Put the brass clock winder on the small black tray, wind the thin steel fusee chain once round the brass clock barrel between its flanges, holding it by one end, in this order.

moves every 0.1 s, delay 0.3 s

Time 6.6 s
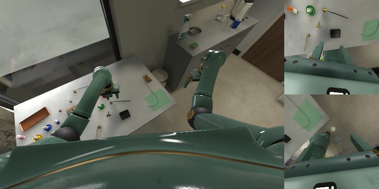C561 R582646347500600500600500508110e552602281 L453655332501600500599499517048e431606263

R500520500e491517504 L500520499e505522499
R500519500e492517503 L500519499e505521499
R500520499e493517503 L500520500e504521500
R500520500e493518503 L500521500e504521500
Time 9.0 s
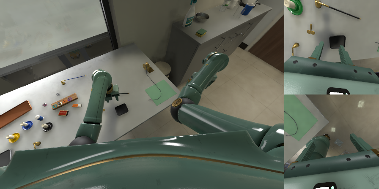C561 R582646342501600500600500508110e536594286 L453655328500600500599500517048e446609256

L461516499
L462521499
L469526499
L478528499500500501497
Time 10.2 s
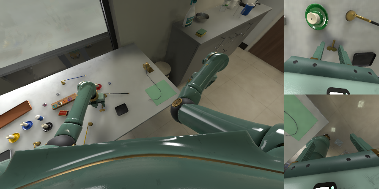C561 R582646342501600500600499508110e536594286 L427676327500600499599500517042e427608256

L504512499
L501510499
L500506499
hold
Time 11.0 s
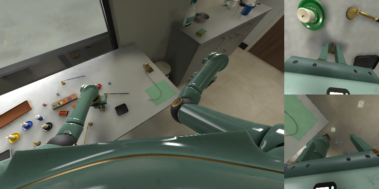C561 R582646342501600500600499508110e536594286 L428682327500600500599500517020e428608257

hold
L500499500
L500491500
L500482500
L501475500
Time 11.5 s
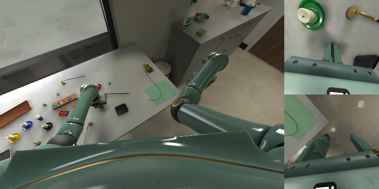C561 R582646342501600500600499508110e536594286 L428681327500600500599500517006e428608257

L501472500
L500475500
L499482500
L500490500
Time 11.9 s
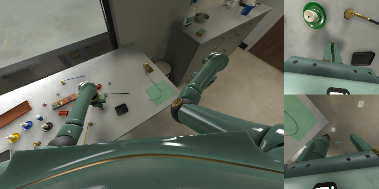C561 R582646342501600499600499508110e536594286 L428675327500600500599500517006e428609255

hold
hold
hold
Le492499500
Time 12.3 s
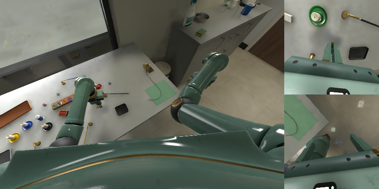C561 R582646342501600499600499508110e536594286 L428667327500600500599500517006e430609255

Le482498500
Le476496501
Le475494502
L501499499500498500500e481495502
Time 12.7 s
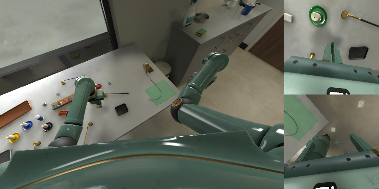C561 R582646342501600499600500508110e536594286 L428666327499600500599501517006e429609255

L505498499500495499500
L510497498500490499500
L515496498500486500500
L517495498500484501500
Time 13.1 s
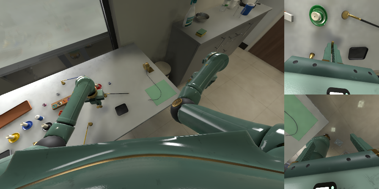C561 R582645342501600499600499508110e536594286 L429666327499600500598501519006e419607256

L518495497500483501500
L518497497500482500500
L518498497500482500500
L518499497500483500500
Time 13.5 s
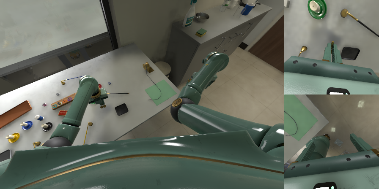C561 R582645342501600500600499508110e536594286 L435664326500600499592501539006e424608255

L519499497500483501500
L519499497500482501500
L518499497501482500500
L518500497501483500500
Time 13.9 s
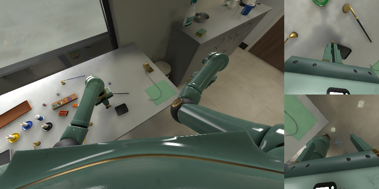C561 R582645342501600500600499508110e536594286 L443664325500600499578501562006e432610254

L519502498500483500500e515500499
L518503498500483500500e511499500
L517505498500483500500e509499499
L516507497500483500500e511499498
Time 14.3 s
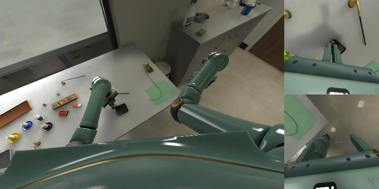C561 R582645342501600500600499508110e536594286 L451664324500600500559500581006e441611252

L515508497501483500500e509500498
L514507498501485500500e504500499
L510505498500489500500e501500501
L506503499500493500500e500500501
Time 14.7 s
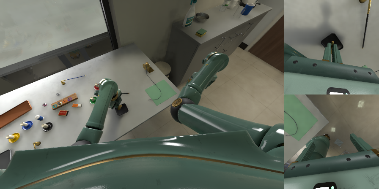C561 R582646342501600500600499508110e536594286 L458667323500600499535501594006e446610252

Le499500500
L501500499500499500500
hold
hold
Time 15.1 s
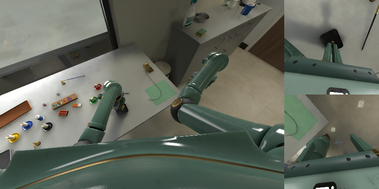C561 R582646342501600499600499508110e536594286 L462669322500600500521501598006e447610252

L498509500
L497518501
L498521501
L499519500
L499515499
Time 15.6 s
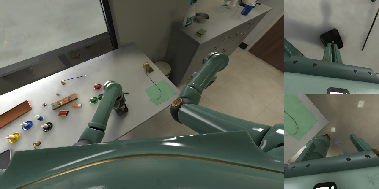C561 R582646342501600500600500508110e536594286 L462671322500600499520501598006e446610252

L499511500501500500516
L500506500
L500502500500500500500
hold
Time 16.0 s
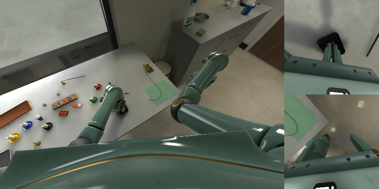C561 R582646342501600500600499508110e536594286 L462679323500600499521501598006e444610254

hold
hold
L501488500
L501475500500499500500
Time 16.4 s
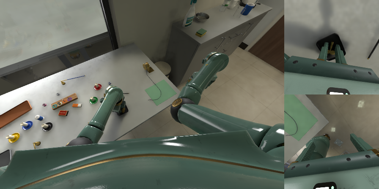C561 R582646342501600500600500508110e536594286 L461681323499600499520501598022e444610255

L500463500500498500500e507502493
L499456498500496500500e506501494
L495454491499493500500e501502491
L490459481499490500500e497504485
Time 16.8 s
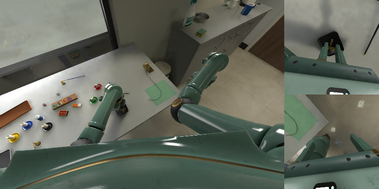C561 R582646342501600499600500508110e536594286 L462674323500600500520500598022e445610253

L483471470499488500500e494507474
L478483460499487500500e496507464
L475491456499487501500e496506458
L475494454499487501500e498503456
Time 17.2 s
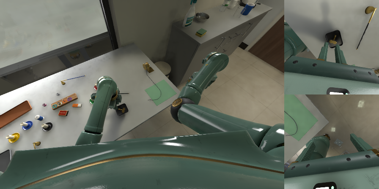C561 R582646342500600499600500508110e536594286 L459655317500600500508500600022e446611248

L475495454499487501500e500500455
L475495454499487500500e501497456
L474495454499487500500
L474495454499487501500
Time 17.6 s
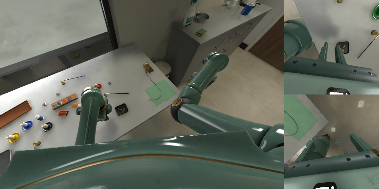C561 R582646342500600499600500508110e536594286 L448651299500600500489500599022e444614231

L475495454499486501500e508488457
L475495454499486500503e510486458
L476495455499487500500e511484461
L477496458499489501500e511483465
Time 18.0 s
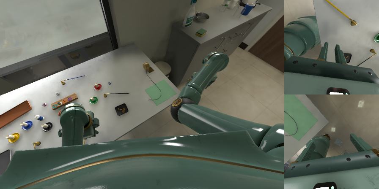C561 R582646342500600499600500508110e536594286 L438649279500600500470500595022e443611211

L482497467499491501500e505485473
L488497477500493500500
L493498488
hold
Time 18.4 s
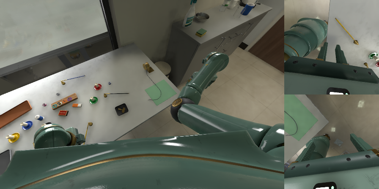C561 R582645342500600500600500508110e536594286 L427647261500600500453500588025e448604194

hold
hold
Re503504497
Re512511491
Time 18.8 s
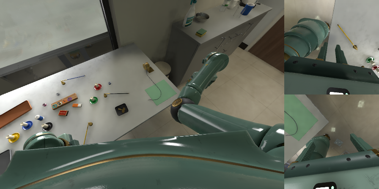C561 R582646342501600500600499508110e536594286 L425646257500600500449500586025e447601188

Re519515487
Re522515487
Re523514487
R500500499e517509491
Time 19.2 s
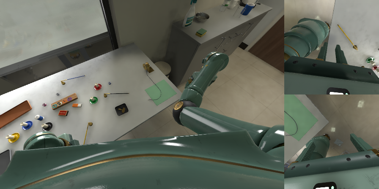C561 R582645342501600500600499508110e538596285 L425646257500600500449500586025e448601188

Re507503496
hold
hold
B501499499
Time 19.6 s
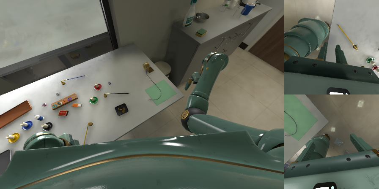C561 R582645342501600499600499508110e547602280 L425646257500600500449500586025e447601189

B503497495
B507495488
B512491481
B516488475
B520485469
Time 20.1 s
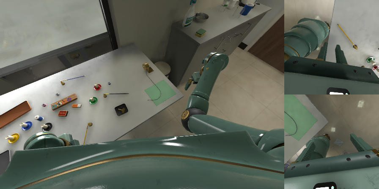C561 R582645342501600500600499508110e548602280 L425646257500600500449500586025e448601189

B523482463
B526479459
B529477454
B531476451
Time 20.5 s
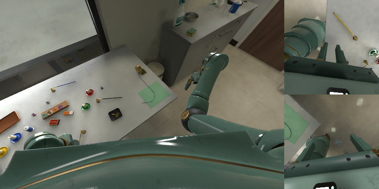C561 R582645342501600500600499508110e548602280 L425646257500600500449500586025e448601189

B533474448
B534473446
B534473446
B533473446
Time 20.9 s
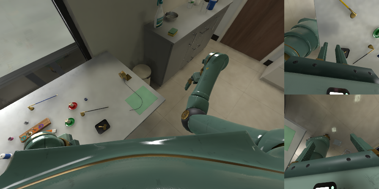C561 R582645342501600500600499508110e547602279 L425646257500600500449500586025e447601188

B533473447
B532474449
B531476451
B528478455
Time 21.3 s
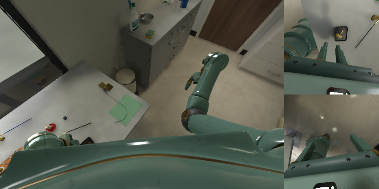C561 R582646342501600500600499508110e547602279 L425646257500600500449500586025e447601188

B525480460
B522483465
B519486471
B515488477
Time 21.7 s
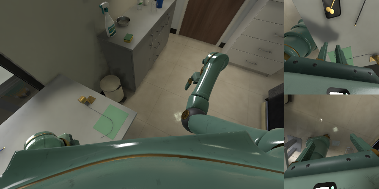C561 R582646342501600500600499508110e547602279 L425646257500600500449500586025e447601188

B510492484
B506496491
hold
hold
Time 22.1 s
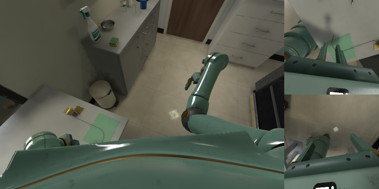C561 R582646342501600500600500508110e547602279 L425646257500600500449500586025e447601188

hold
R500500500
hold
hold
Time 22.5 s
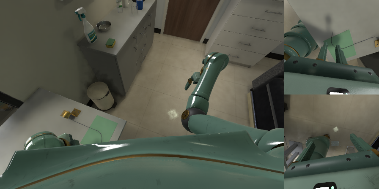C561 R582645342501600500600499508110e548602280 L425646257500600500449500586025e448601189

L500509499500498500500
L500519499500496500500
L499528499500494500500
L499535499501492500500
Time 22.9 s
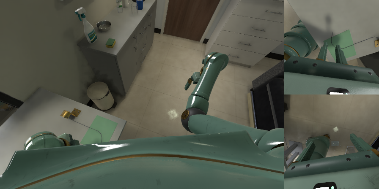C561 R582646342501600500600499508110e547602280 L425646257500600500449500586025e447601188

L500538499501492500500e492499497
L500536499500492500500e493501500
L500528499500494500500
L500519499501496500500
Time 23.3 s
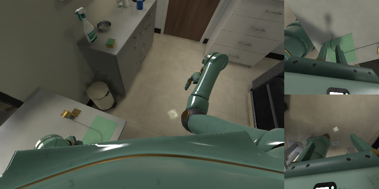C561 R582646342501600500600499508110e547602280 L425658256500600500442500581025e445601187

L500509499
hold
L500500500
hold
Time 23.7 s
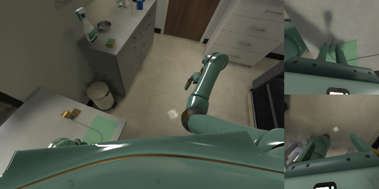C561 R582646342501600500600499508110e547602279 L425671256500600500434500575025e443601188

L500501501500499500493
L501509502
L501518504500499500494
L501519503
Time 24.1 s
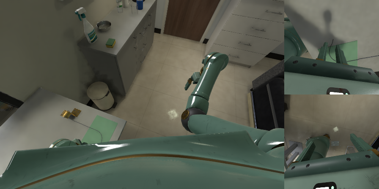C561 R582646342501600500600499508110e547602280 L425672256500600500434500575025e443601188

L501516502500499500500
L500513500
L500510500
L500506500
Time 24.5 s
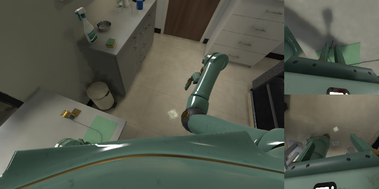C561 R582646342501600500600499508110e547602279 L425679257500600500433500574017e443603190

hold
hold
hold
L500501500500500500495
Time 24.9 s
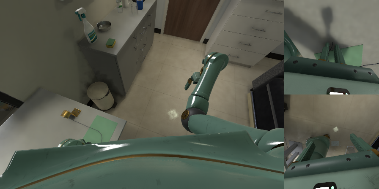C561 R582646342501600500600499508110e547602280 L425682258500600500433500574017e442603191

L500501500500500500483
hold
L500499499
L500493499e498499498
L500486500e500498497
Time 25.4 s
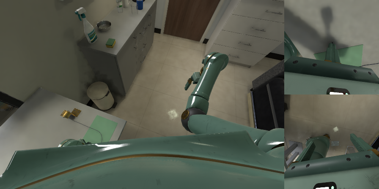C561 R582646342501600500600499508110e547602280 L425682258500600501433500574000e442603191

L500483500e503498497
L500485500e504498498
L500491500e502499499
hold
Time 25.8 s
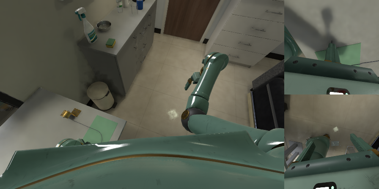C561 R582645342501600500600499508110e547602280 L425678258500600501433500574000e442603190

hold
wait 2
L499505498500500500512
L498509497500500500517
L499510498
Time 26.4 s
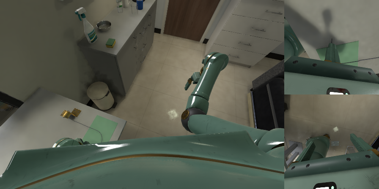C561 R582646342501600500600499508110e547602280 L425675258500600500433500574000e443602189

L499510499
L500509500
L500508500
L500508499
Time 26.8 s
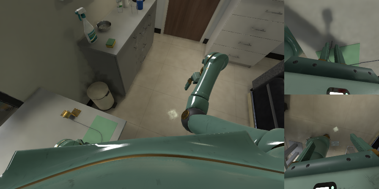C561 R582645342501600500600499508110e547602280 L425678257500600500433500574017e442602189

L500507499
L500504500
hold
hold
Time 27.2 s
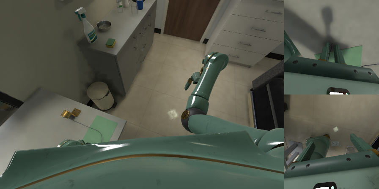C561 R582646342501600500600499508110e547602280 L424682257500600500433500574017e442603190

L500502500499500500496
L500501500499500500483
hold
L501500499
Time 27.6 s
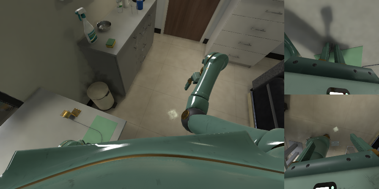C561 R582646342501600500600499508110e547602280 L424682257500600501433500574016e441603190

L501493499
L500486499
L500483500e500497496
L500485500e500498496
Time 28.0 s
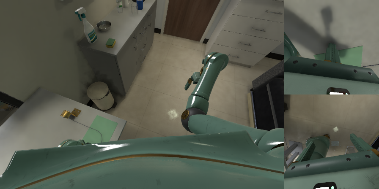C561 R582646342501600500600499508110e547602280 L424682257500600500433500574000e442603191

L499491500
hold
hold
hold
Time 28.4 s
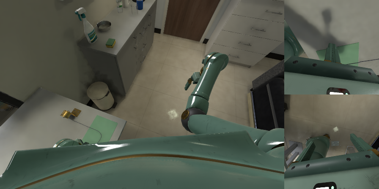C561 R582645342501600500600499508110e547602280 L424675257500600500433500574000e443602189

hold
hold
hold
hold
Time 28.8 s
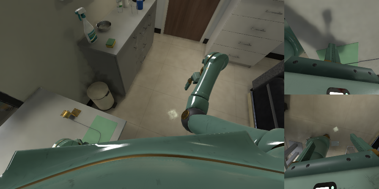C561 R582645342501600500600499508110e547602280 L424675257500600500433500574000e443602189

hold
hold
hold
hold
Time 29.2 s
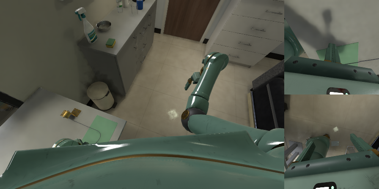C561 R582645342501600500600499508110e547602280 L424675257500600500433500574000e443602189

hold
hold
hold
hold
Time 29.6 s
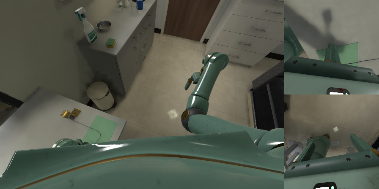C561 R582645342501600500600499508110e547602280 L424675257500600500433500574000e443602189

hold
hold
hold
hold
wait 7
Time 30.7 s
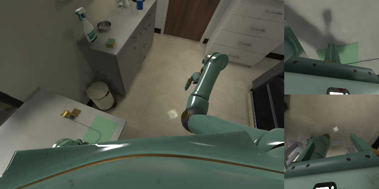C561 R582645342501600500600499508110e547602280 L424675257500600500433500574000e443602189

hold
hold
hold
hold
